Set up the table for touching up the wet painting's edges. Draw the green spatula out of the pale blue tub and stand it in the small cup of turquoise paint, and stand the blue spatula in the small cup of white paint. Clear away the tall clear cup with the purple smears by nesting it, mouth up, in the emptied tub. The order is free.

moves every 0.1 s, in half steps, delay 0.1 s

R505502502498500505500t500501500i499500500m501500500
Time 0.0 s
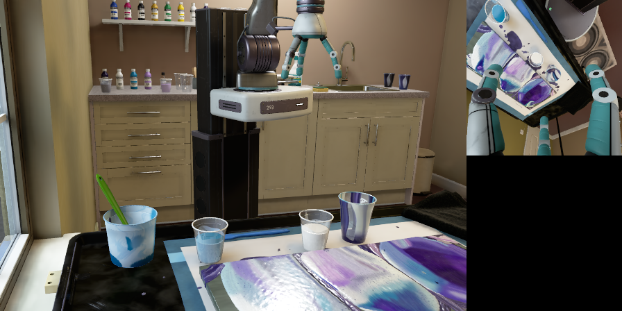C515 R542515493502600499580499560119t500431623i559534623m441534623e530436544

R495506498497510504500t500512500i490494500m510494500
R479510495496524505500
R459516495492546502500t500511499i491495499m509495499
R443524497489568501500t500507499i491495499m509495499
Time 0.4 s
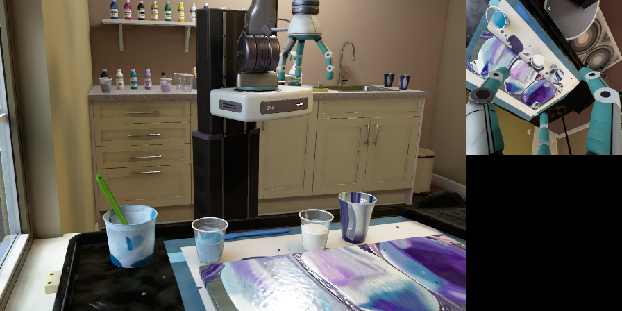C515 R536516492503600497589499546100t500443623i549528623m451528623e528435545

R435532497488584500500t500506500i490494500m510494500
R438534495487592498500t500505500i490494500m511494500
R440534494486596499500t500505500i495497500m505497500
R439534492485598497500t500506500i496498500m504498500
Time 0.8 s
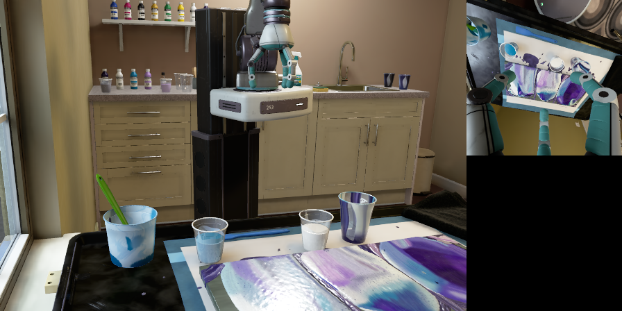C515 R520522491502599487599496485079t500450623i539523623m461522623e523434547

R436534491485598497500t500508500i497498500m503499500
R436536491485598494500t500501501i492495500m508495500
R437536489485596494500t500514499i476486494m524486494
R436536487483596493500t500502500i501500500m499500500
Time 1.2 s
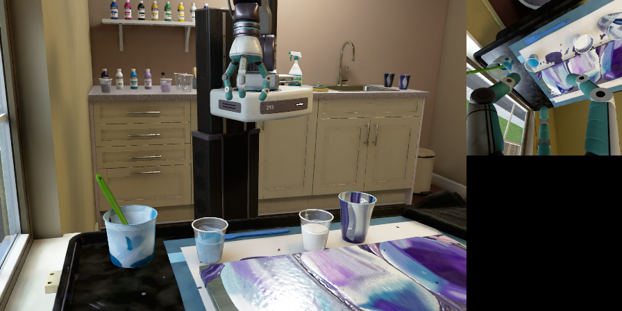C515 R502529490497597477566484427062t500457624i530517623m470517623e518435546

R435536485480596493500t500500499i504502500m496502500
R433536486480596493500t500496500i512507502m488507502
R432536484479594491500
R429538482476594490500
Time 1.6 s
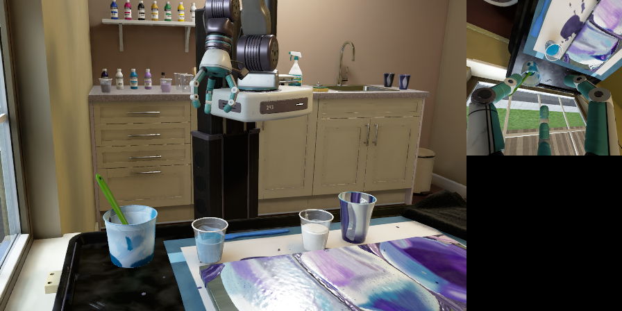C515 R482536489487594468505468405068t500458623i535520623m465520623e511438541

R426538481475594488500
R423538480473592488500
R421540480470590487500
R419542480468590488500
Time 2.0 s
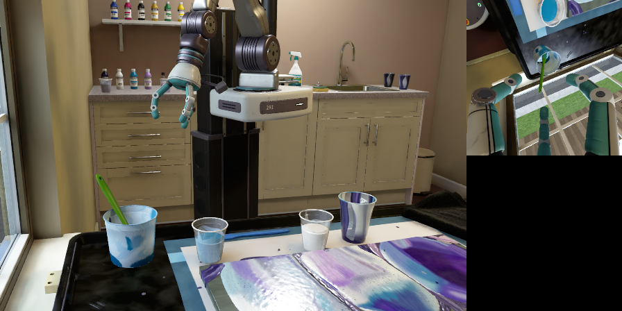C515 R461543488475589462445455430069t500458623i536521623m464521623e500443535

R416542480466590487500
R413542479463588486500
R421544477461586483500
R437548473458586477500
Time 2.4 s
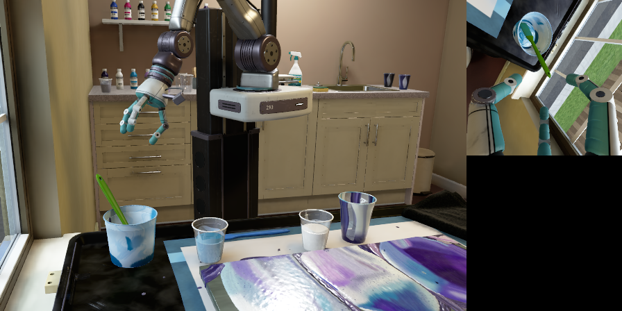C515 R440551487462583459412454488069t500458623i536521623m464521623e487453530

R460554469458584473500
R484558466458580468500
R501552465463568470500
R512540468473552476500
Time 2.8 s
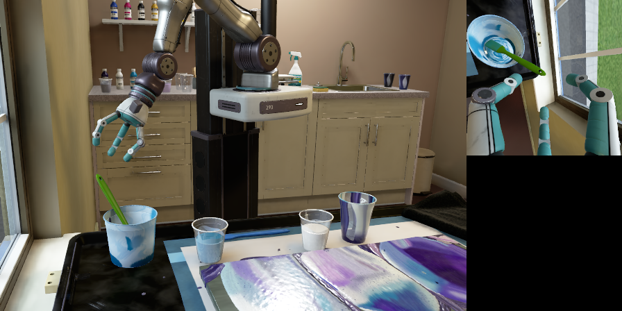C515 R431562483457580458414479547069t500458623i536521623m464521623e479463525

R518524474485532485500
R521512480494514494500
hold
R522502486501502502500
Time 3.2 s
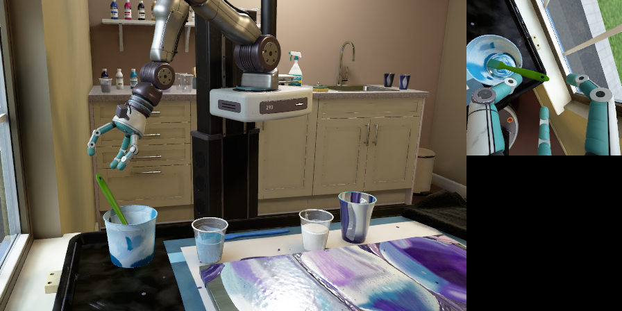C515 R430565482458580458421490560069t500458623i536521623m464521623e478466524

hold
Rt500501500i499499500m501499500
R521508480500500504500t500505500i496497500m504497500
R521518475498498508500
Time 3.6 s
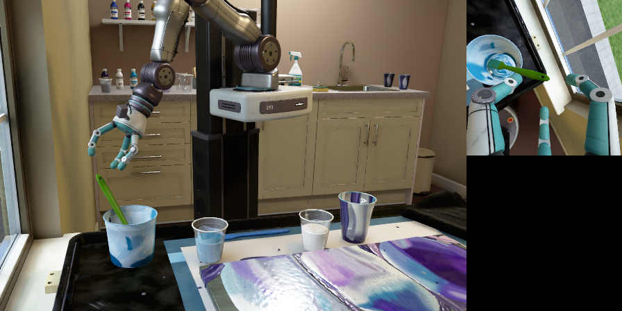C515 R431565482457580457421490560067t500459623i535520623m465520623e478466523

R522532470495494512500t500505500i496498500m504498500
R524544464494492515500t500505500i496498500m504497500
R522548461495494512500t500505500i496498500m504497500
R517544461496496509500t500505500i496497500m504497500
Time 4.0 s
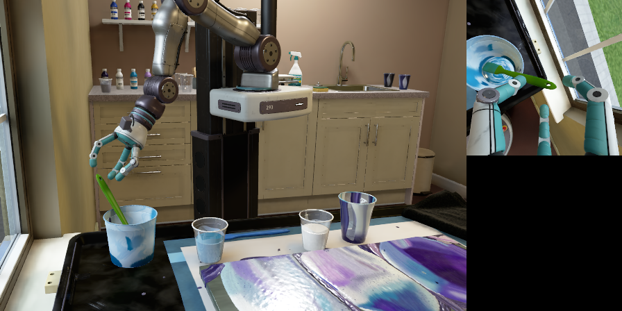C515 R431573478454574452419486557056t500466623i530517623m470517623e476475519

R517536464498498505500t500505500i496497500m504497500
R517528468t500505500i496497500m504497500
R519518476501500502500t500505500i496497500m504497500
R520508482t500505500i496497500m504497500
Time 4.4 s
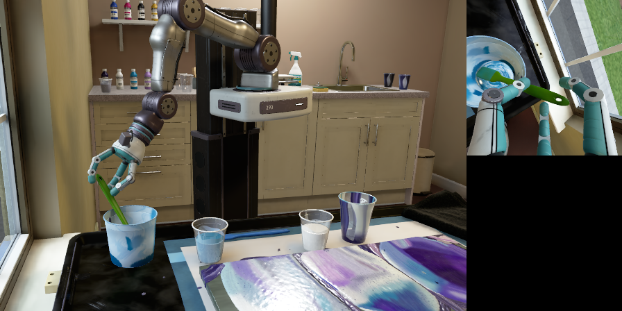C515 R430579474453573450418485555044t500472623i526515623m475515623e475481517

Rt500505500i496497500m504497500
Rt500505500i496497500m504497500
Rt500505500i496497500m504497500
Rt500505500i496497500m504497500
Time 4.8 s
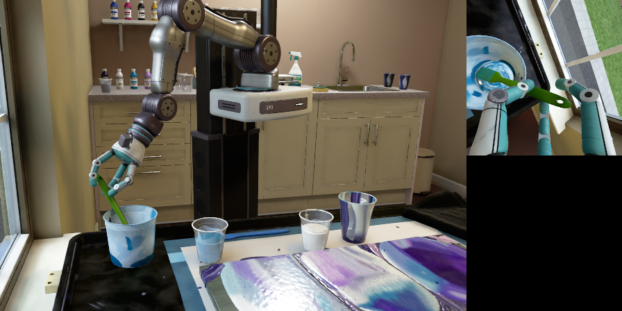C515 R430579474453573450418485555033t500478623i521512623m479512623e475482517

Rt500505500i496497500m504497500
Rt500505500i496497500m505497500
Rt500505500i495497500m505497500
Rt500505500i495497500m505497500
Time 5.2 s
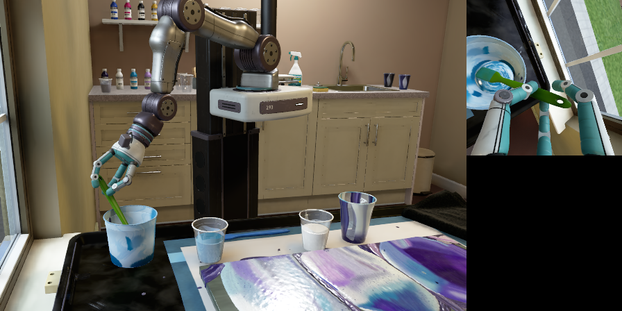C515 R430579474453573450418485555021t500484623i516509623m485509623e475481517

Rt500505500i495497500m505497500
Rt500505500i495497500m505497500
Rt500505500i495497500m505497500
Rt500500499i495497500m501500500
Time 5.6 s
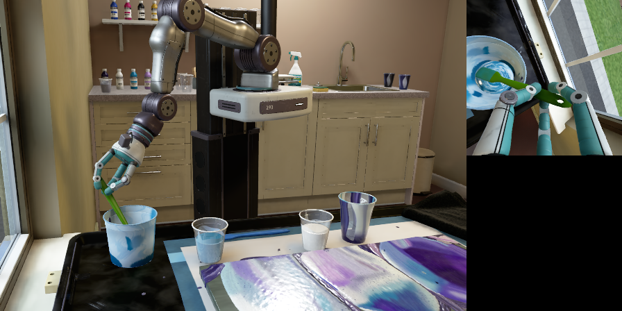C515 R430579474453573450418485555012t500488624i511506624m488507624e475481517

Rt500501499i498499499m503498498
Rt500508496i491495495m511494494
Rt500515493i484491489m519489488
Rt500518490i480488485m523487484
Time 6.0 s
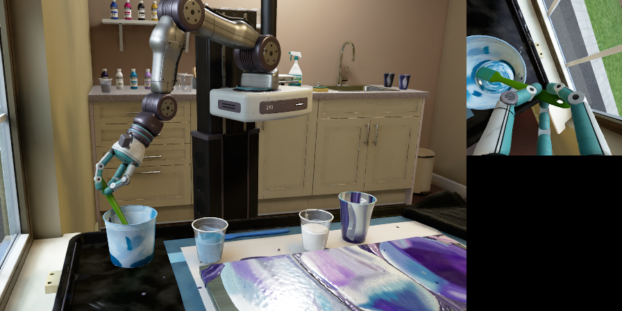C515 R430579474453573450418485555007t500490623i508505623m490506623e475481517

hold
Ri484491488m522487484
Rt500514492
R521490489
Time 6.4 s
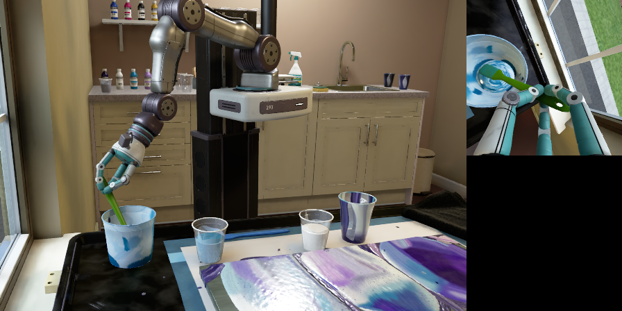C515 R430579474454573450418485555004t500492622i506503621m490506623e475481517

R523472492m522486483
R524444489504498503500
R523414479510490506500
R521390463517482507500t500512493i488494492m518488487
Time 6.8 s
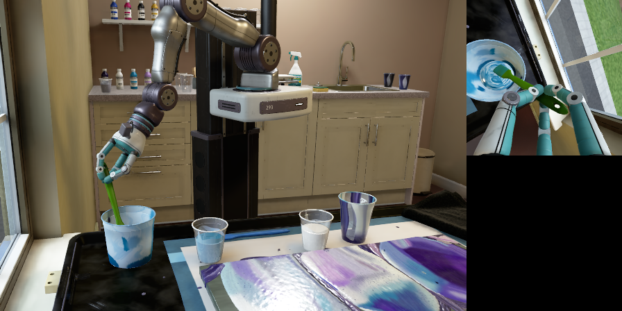C515 R430568474454574450416483552003t500492622i506503621m491505623e478472519

R523378451523474508500i487493491m519488486
R533378439524466510500t499514492i486493490m520487485
R547386431525460512500i485492489m521486484
R574416428526454511500t499514491m521486484
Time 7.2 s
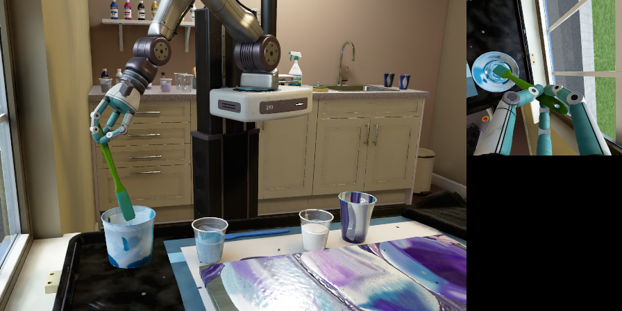C515 R431544466461579452408471528003t500492622i506503621m491505623e487457525

R605456425525450512500t499514491i485493490m521486484
R630490425523446513500t499514491i485493490m521486484
R645510428521444514500t499514491i485493490m521486484
R655520434520444512500t499514492i485493490m521486484
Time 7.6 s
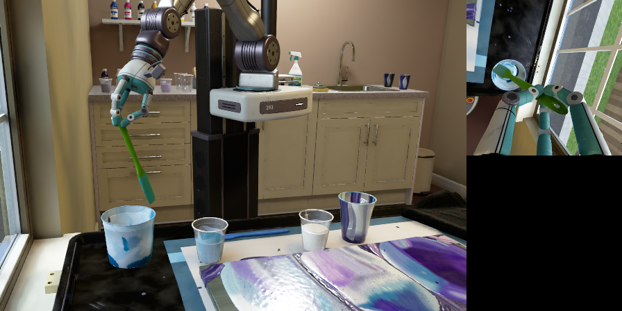C515 R450538454473584453408463486003t500492622i506503621m491505623e495455521

R661524440518446513500t499514492i485493490m521486484
R657526449516450512500t499514491i485493490m521485484
R645526457513454511500t499514491i485493490m521485484
R621524468510466510500t499514491i485493490m521485484
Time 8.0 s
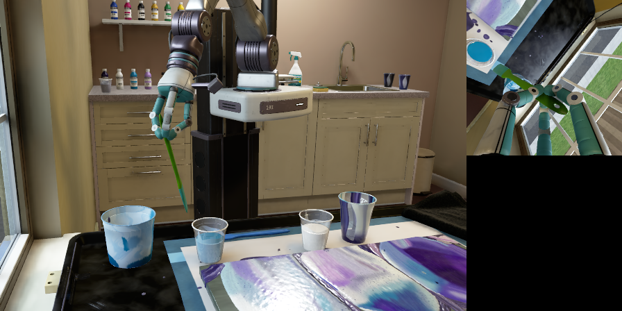C515 R474543445485587454423461450003t500492622i506503621m491505623e504457515

R598520479508476507500t499514492i485493491m521485484
R572514486505488504500t499514492i485493491m521485484
Rt499514492i485493491m520485484
Rt499514491i485493490m520485484
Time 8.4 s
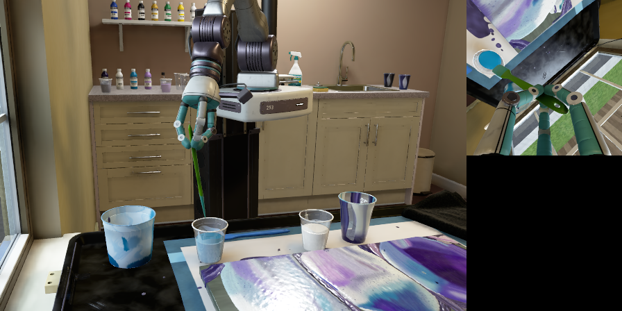C515 R483546443489589455430461440003t500492622i506503622m491505623e507458513

Rt499515491i485493490m520485484
Rt499515491i485493490m520485484
R535510490504500503500t499515491i485493490m520485484
R537524489506500503500t499515491i485493490m520484484
R539544488510500501500t499515491i485494490m520484483
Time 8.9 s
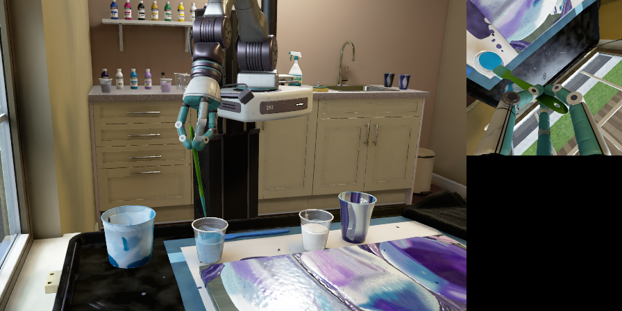C515 R483547443489589456430462439003t500492622i506503622m491505623e507460511

R539562488510500501500t499515491i485494490m520484483
R537572493508500502500t499515491i485494490m521484483
R536574499t499515491i486494490m520484483
R533566502t499515491i486494490m520484483
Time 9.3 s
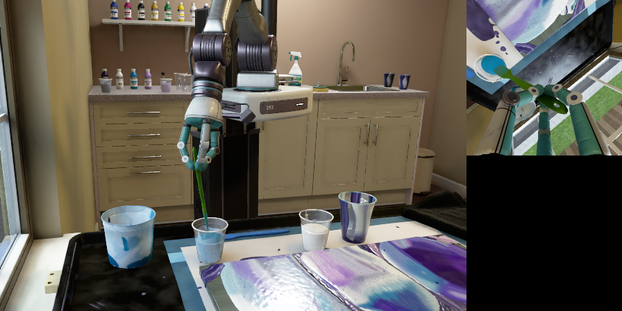C515 R484559442491592461430466437003t500492622i506503621m491505622e506468506

R532556501t499515491i486494491m520484483
R531544499t498515491i486494491m520484484
R530534497t498515491i486494491m520484484
R530522497t498515491i486494491m520484484
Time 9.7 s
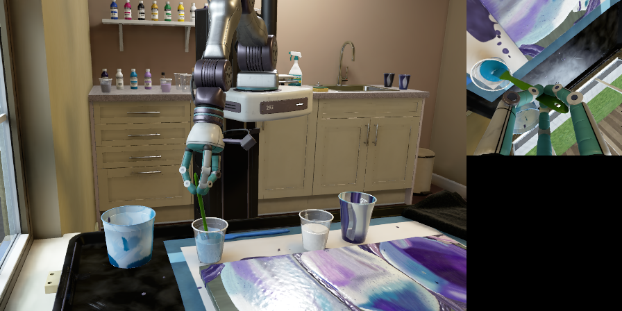C515 R485570444491592461430466436003t500492622i506503621m491505622e505474503

R529510495t498515491i486494491m520484483
Rt498515491i486494491m520484483
Rt498515491i486494492m520484484
Rt498515491i486495491m518486486
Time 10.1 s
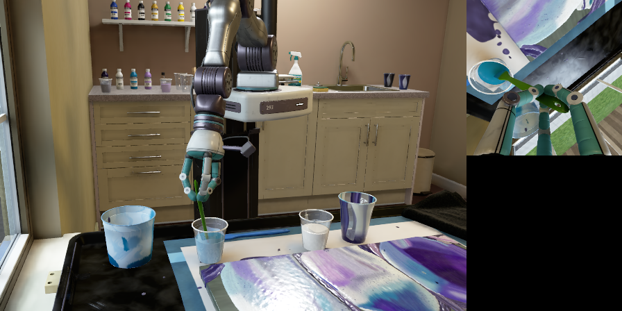C515 R485572444491592461430466437003t500492622i506503621m491505622e505475502

Rt498510495i490497495m516488489
Rt499493503i506505503m500497500
Rt500470507i529518507m475513506
Rt500448503i545526504m458524504
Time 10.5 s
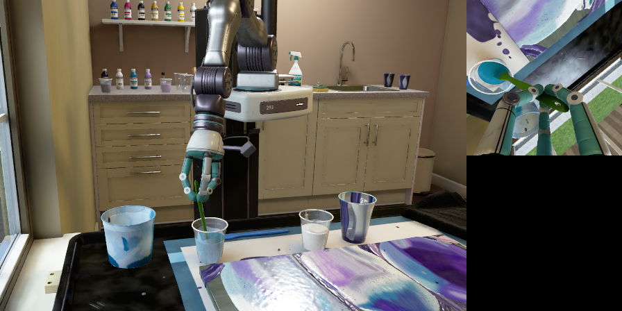C515 R485572444491592461430466437009t500489624i509505623m490506623e505475502

Rt500453500i545526499m453527499
Ri531518494
Rt500484495
Rt500490497
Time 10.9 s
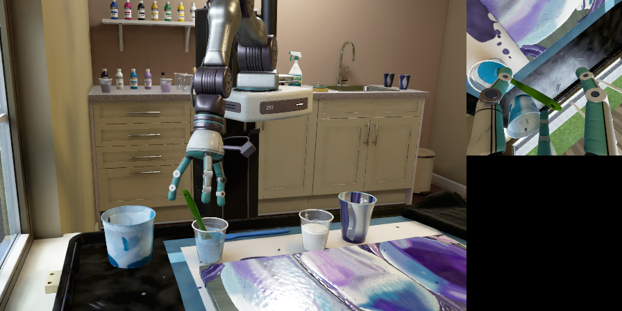C515 R485572444491592461430466437113t500438626i555532625m445532625e505475502

hold
Rt500497499
Rt500502500i499499500m500500499
R530492497t500513500i489494500m510494500
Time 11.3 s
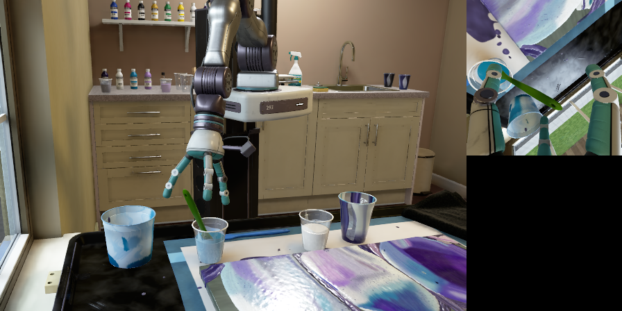C515 R485572444491592461430466437119t500430623i559534623m441534624e505475502

R533478502
R540462515502500504500t500510499i490494499m509495499
R548450529503496505500t500507499i491495499m508495499
R564468547507486508500t500506500i490494500m509495500
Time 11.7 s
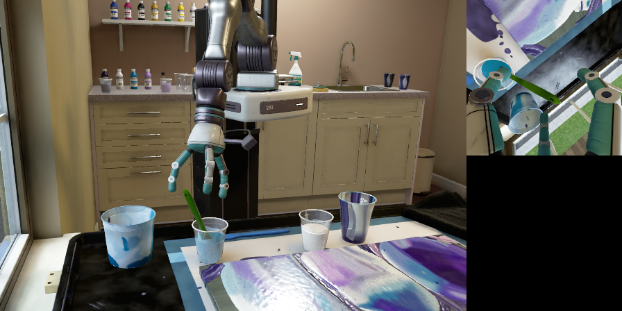C515 R486566447491592461431466436098t500444623i547527623m452528623e507467506

R586504567510472510500t500505500i489494498m510494500
R604532578513464511500t500506500i489494495m510494497
R610542581516458512500t500507500i489494491m510494494
R611546583516456512500t500508499i489493490m511494489
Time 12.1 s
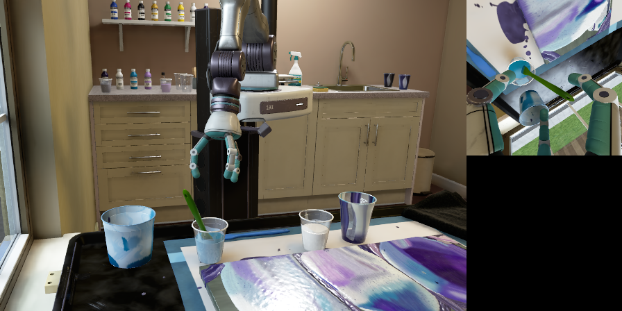C515 R498567462495594465447468421074t500451623i534520620m463521622e512462508

R610546586513454511500t500508497i490494493m510494491
R611546587513452511500t500509494i496498496m508495493
R611546587513450511500t500509492i497498499m503498497
R605554584511448512500t500512491m502499499
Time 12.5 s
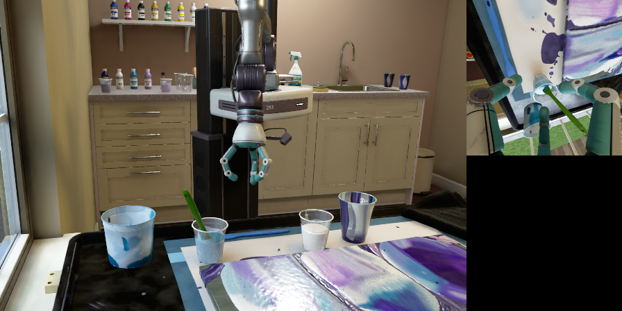C515 R513575480500596472479473406050t500462619i524514611m475514612e521465506

R594570581511446512500t500510495
R575582566511452512500t500508500i491495496m510494496
R555586547511462512500t500495503i499500500m501499500
R539574529509474509500t500498498
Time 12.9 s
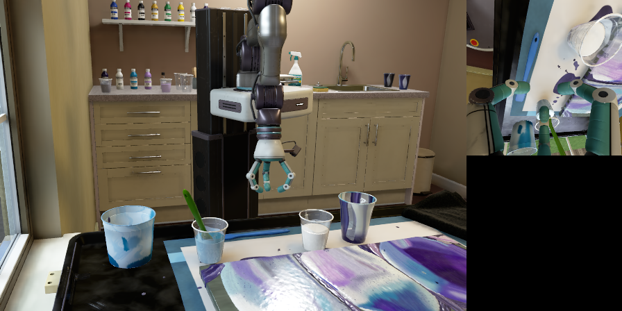C515 R524590495503598480515480403035t500473614i520512610m480512610e529479498

R530556518507484508500t500500497
R526532511504492507500t500504497
R523514505
Rt500502499
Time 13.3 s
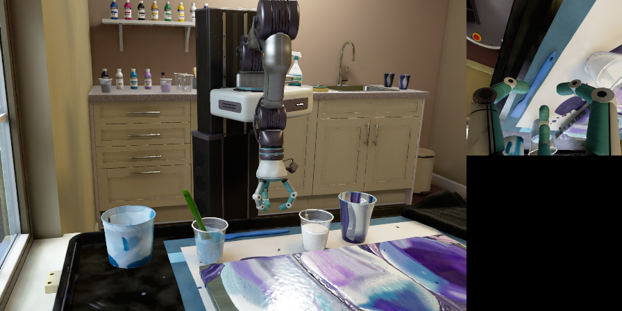C515 R525599498503599485527485405039t500472612i522513611m477513611e530487496

hold
hold
R522510499501500506500
R519524494506500506500
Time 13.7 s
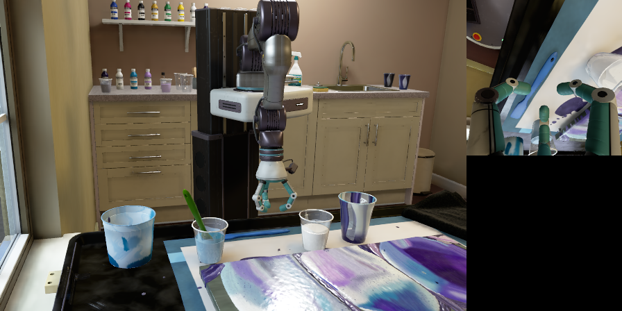C515 R525600498503599485526485405039t500473611i522513611m477513611e529488496

R514540488513500507500
R507554483517500507500
R503556485517500507500
R506550490513500507500
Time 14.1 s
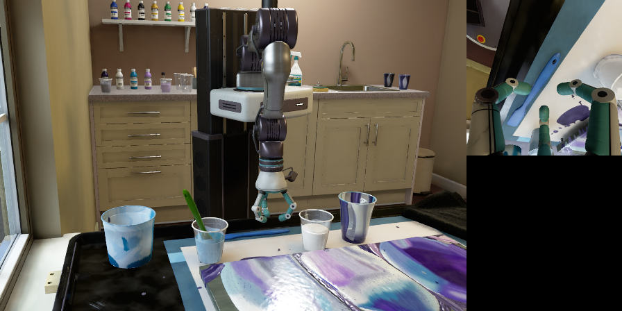C515 R524608496502600494527494404039t500473611i522513611m477513611e528495494

R506540494507500505500
R505532497505500504500
R504522498
hold
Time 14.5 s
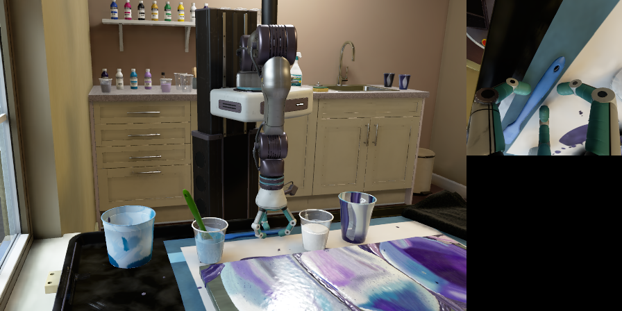C515 R525616495502600500527500404038t500473611i522513611m478513610e529501494

hold
Rt500501500i500500501
Rt500512500i490494500m509495501
hold
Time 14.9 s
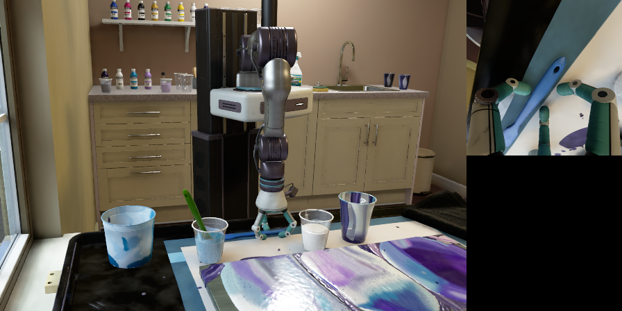C515 R525616495502600500527500404038t500474611i522513611m478513610e529501494

Rm509495501
Rt500497500i499499499m501499500
Rt500500498i495497497m503498498
Rt500503497i492495495m506496496
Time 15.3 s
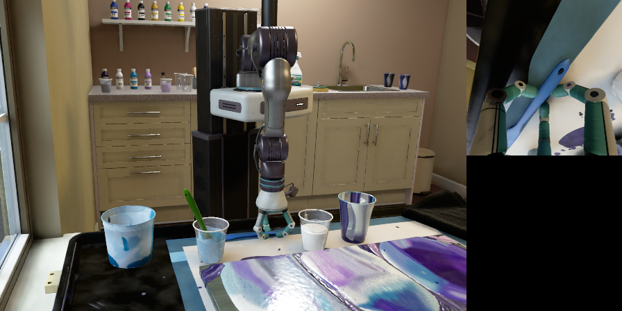C515 R525616494502600500527499404023t500482611i516509611m484509610e529501494

hold
Rt500504499
Rt500504499i494496497m505497498
hold
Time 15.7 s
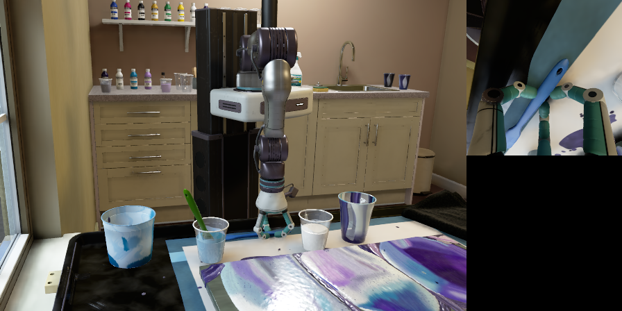C515 R525616494502600500527500404018t500482609i513508609m487508609e529502494

Rt500505499
R501494502
R503478505496500505500
R508454502489506504500
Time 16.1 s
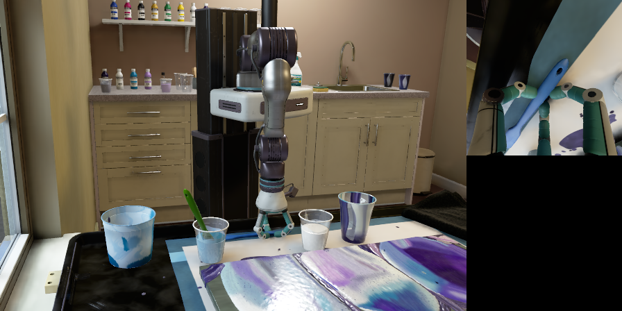C515 R525615495502600500527499404018t500483611i513507609m487507609e529500494

R519430494483518502500
R534414484478530501500i495497498
R548406476473540496500
R557406471470546491500t500506497i495497499m505497498
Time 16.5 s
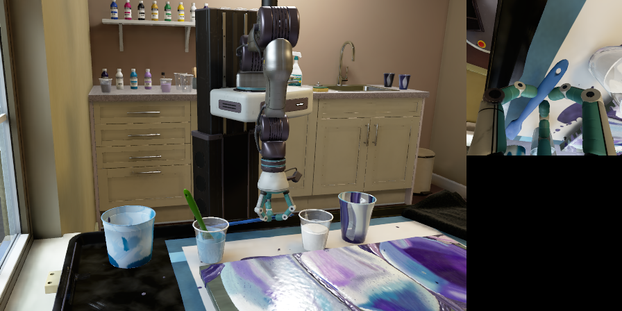C515 R527599492503599487513486402015t500482611i511506608m488507609e531484497

R561410469470548487500
R565420469470548482500
R571428471470546478500
R573436471469542476500
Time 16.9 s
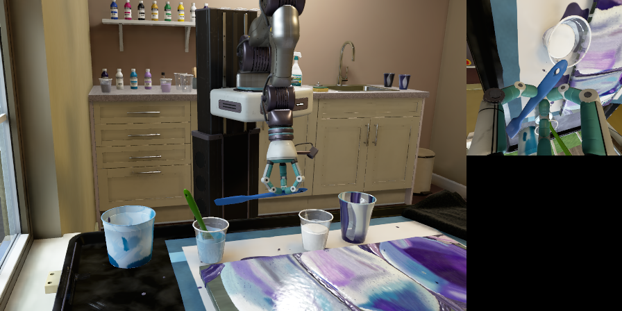C515 R532581485508593465477467408013t500482612i509505609m490506609e534470504

R576442472469540472500
R578450471471538468500
R579454473472536465500
R579458473473534462500
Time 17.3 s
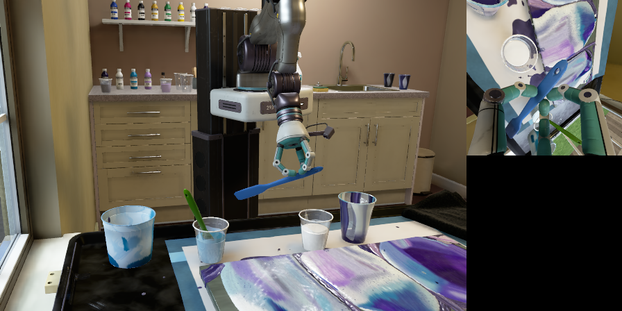C515 R540569476515581444446459427013t500482612i509505609m490506609e538465507

R577462474474532460500
R577464474474530457500
R577466474475528454500
R578468476477524453500
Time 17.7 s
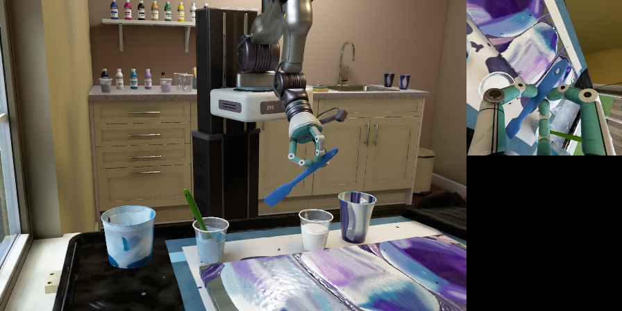C515 R548559468524563426421469448013t500482612i509505609m490506609e542467507

R576468477479522452500
R567472482483518457500
R560480488487512468500
R549490498492508481500
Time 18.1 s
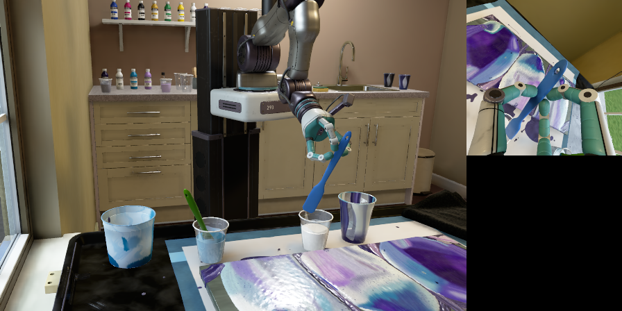C515 R555552462531544416408491462013t500482612i509505609m490506609e545471506

hold
R537502509499502498500
hold
hold
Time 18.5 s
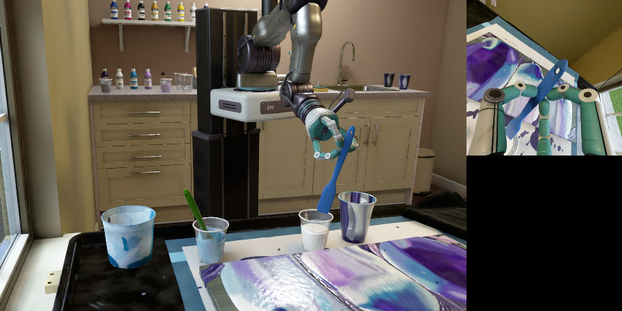C515 R556551460532540414407496463013t500482612i509505609m490506609e545472505

R539504517501498506500
R547508524504494511500
R549526528506492515500
R545550528507494512500
